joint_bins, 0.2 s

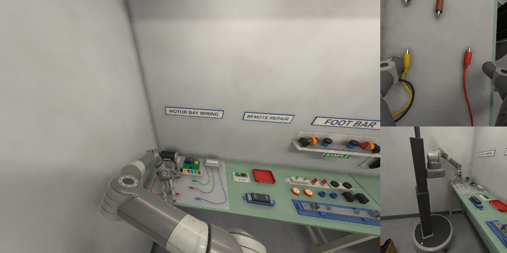R joints -66 74 -53 88 -119 -83 41, 509 188 880, -24 -45 -86, -96 25 14, 120, tips 0 -73 176, 30 122 159, 0 71 178, -30 125 157. Torso joints 856. Base. Camera 27 146 1741, 80 -10 -60, -12 -99 0

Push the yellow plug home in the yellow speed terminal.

123 126 128 134 128 131 128 202 128 128 128 128 128 128 128 128 128 128 128 128 128 128 128 128
